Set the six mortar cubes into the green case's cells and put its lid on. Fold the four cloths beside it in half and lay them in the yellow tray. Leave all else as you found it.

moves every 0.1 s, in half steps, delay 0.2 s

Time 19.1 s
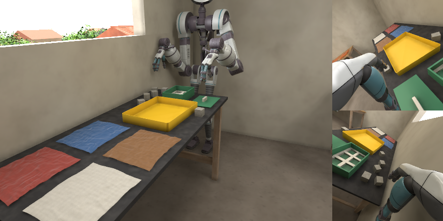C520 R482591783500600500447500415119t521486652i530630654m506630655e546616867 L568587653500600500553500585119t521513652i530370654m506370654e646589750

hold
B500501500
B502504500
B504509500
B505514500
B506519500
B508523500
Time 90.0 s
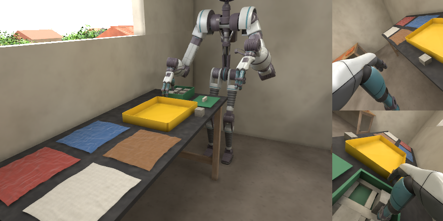C520 R501626688500600500455500411102t521496654i530619655m505619655e536605818 L612587597500600500553500585119t521513652i530370654m506370654e690589694

R498508498
R497508495t500501500
R497508493
R497508493t500503500
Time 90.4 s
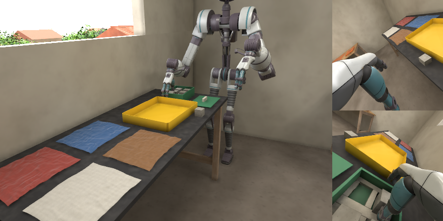C520 R501627687500600500455500411104t521495653i530619655m505619655e537605818 L612587597500600500553500585119t521513652i530370654m506370654e690589694

Rt501504500
Rt501505501
Rt501505501
Rt501505501
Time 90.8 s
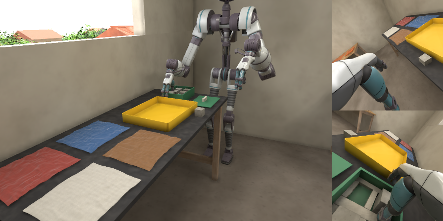C520 R500628687500600500455500411105t521494653i530619655m505619655e536605818 L612587597500600500553500585119t521513652i530370654m506370654e690589694

hold
R500502498
R498504498t500505501
R498506498
R498506498
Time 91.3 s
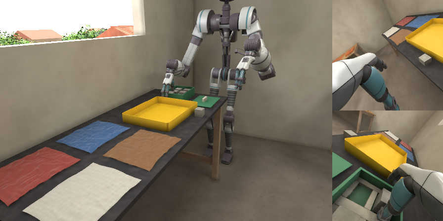C520 R500628687500600500455500411103t521496653i530619655m505619655e537605818 L612587597500600500553500585119t521513652i530370654m506370654e690589694

R498508498
R500508500
R502506502t500507501
R502502502t501508501
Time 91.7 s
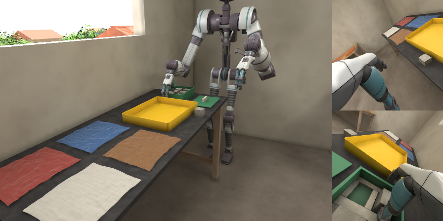C520 R500630687500600500455500411104t521495653i530619655m505619655e537605818 L612587597500600500553500585119t521513652i530370654m506370654e690589694

R501500504
R501498504
R501494504
R502490502
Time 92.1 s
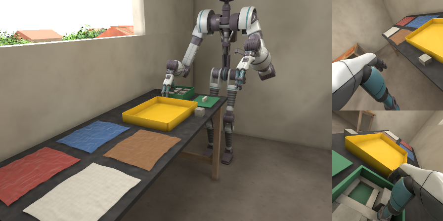C520 R501630687500600499455500411102t521497653i530619655m505619655e537605819 L612587597500600500553500585119t521513652i530370654m506370654e690589694

R500488500
R500488498t500502501
R500488500t500501500
R500490500
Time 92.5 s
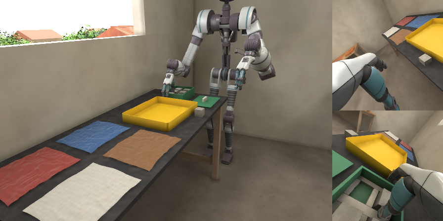C520 R501629688500600499455499411099t522500654i530619655m505619655e537605819 L612587597500600500553500585119t521513652i530370654m506370654e690589694

R498490500t499501500
R500488498t499500500
R500486498t499500500
R500488498t500499500
